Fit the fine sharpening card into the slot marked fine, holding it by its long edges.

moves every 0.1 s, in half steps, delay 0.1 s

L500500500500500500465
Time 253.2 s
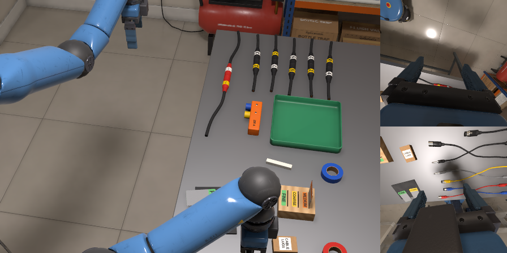C548 R532753384500600500494500400094e463714350 L455753568500600500506500600094e426715496

L509504491500492500500
L526512480500478500500
L546524463500462500500
L564532448500446500500
L569536437500438500500
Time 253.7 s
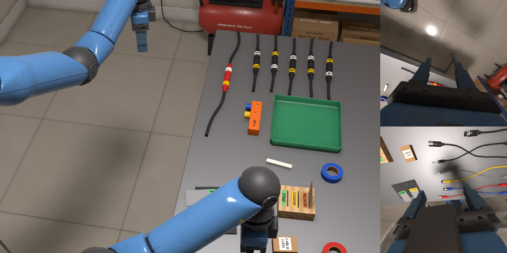C548 R532753384500600500495500400094e463714350 L462757562500600500483500599059e429718493

L567536433500436500500
L564538430500434500500
R498498499 L561538426500434500500
L556536423500434500500
L553532420500432500500
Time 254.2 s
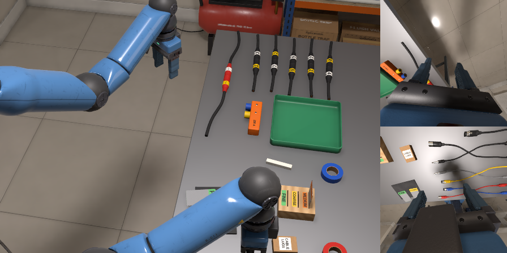C548 R532753384500600500495500400094e463714350 L482769540499600500424499565059e437730477

L551524416499430497500
L548510412499430497500
L546502413501428498500
L546502416502428496500
L545502418502428492500
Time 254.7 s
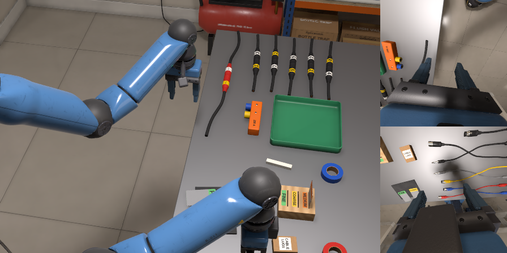C548 R532753384500600500495500400094e463714350 L495772518500600501400500509059e440737466

L541504418501428489500
L536506415500428491500
L530506412497428492500
L522510410497430492500
L514514408495430493500
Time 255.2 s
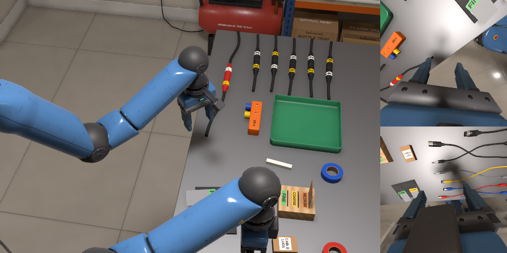C548 R532753384500600500495500400094e463714350 L505774495506600505418508444059e439744452

L505522408493428496500
L496530405492428498500
L485540408491432500500
L473548414490438506500
L469552425491444509500
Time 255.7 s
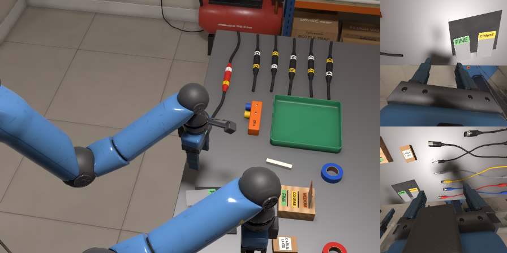C548 R532753384500600500495500400094e463714350 L503784466504600502476503403059e431752437

L472554438494452508500
L479550453497464505500
L487540468499474502500
L494526481500484500500
hold
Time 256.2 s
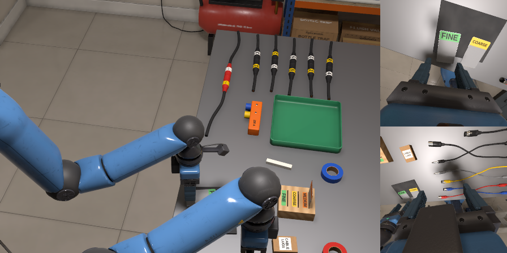C548 R532753384500600500495500400094e463714350 L498796455500600500508500400059e424755431

hold
hold
hold
L496520500
L491538500
L493538501
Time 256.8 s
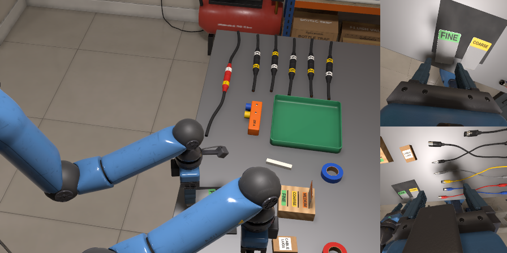C548 R532753384500600500495500400094e463714350 L498799455500600500508500400059e422755431

L497528501
L500514500
hold
hold
L498498499500500500494
hold
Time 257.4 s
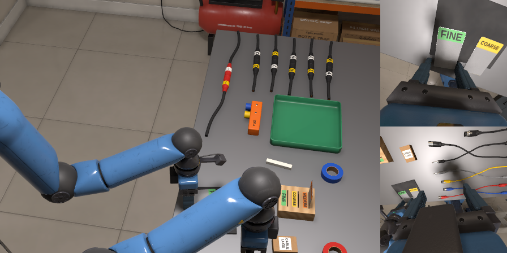C548 R532753384500600500495500400094e463714350 L497804455500600500508500400059e422755431

L500500500500500500494
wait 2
L500500500500500500494
hold
L498498499500500500494
hold
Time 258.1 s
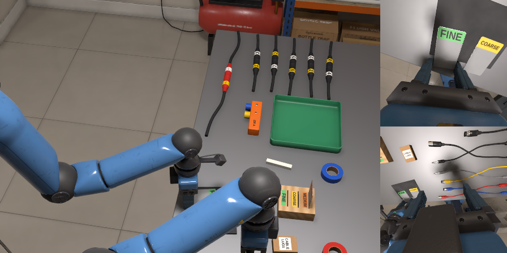C548 R532753384500600500495500400094e463714350 L497804455500600500508500400053e422755431

L500500500500500500494
hold
L500498500500500500494
hold
hold
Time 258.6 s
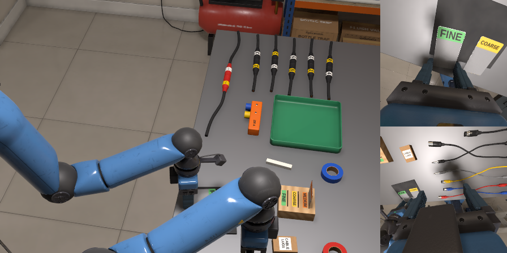C548 R532753384500600500495500400094e463714350 L497804455499600500508500400050e422755431

L497500501
L490500502500504500500
L481498501500508500500
L476498503500510500500
L476500503500508500510
L486500502500506500508
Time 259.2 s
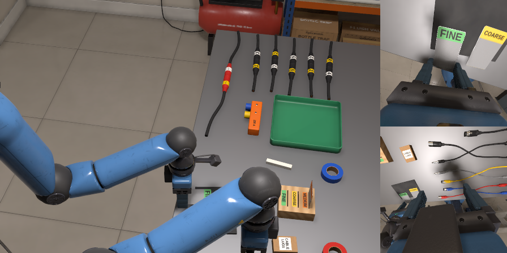C548 R532753384500600500495500400094e463714350 L493804455500600500502500400050e419756430

L496500500500502500500
hold
hold
hold
L503498499499500502500
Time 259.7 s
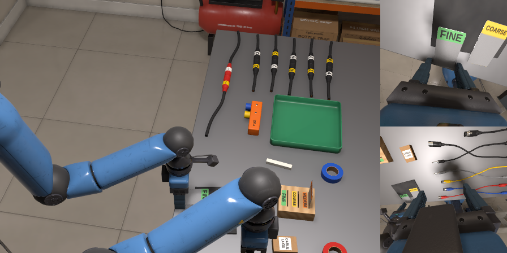C548 R532753384500600500495500400094e463714350 L492804455500600500501500400058e417757430

L518490500499500511500
L538484500500500521500
L561488500501500519500
L570496501501500512500
L547504500
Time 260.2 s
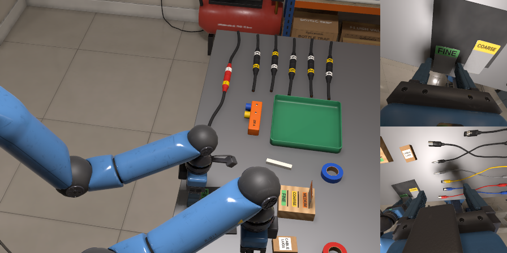C548 R532753384500600500495500400094e463714350 L502802455487599500501500400058e431752433

L516508499499500502500
hold
hold
L500502500
L500502500500500500494
